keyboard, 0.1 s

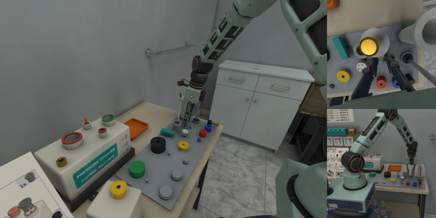R 130 417 669, -12 99 6, 44 -1 90, 23. Base. Camera 1232, 2 47 88, 100 -3 0

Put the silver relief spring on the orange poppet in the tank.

> f4
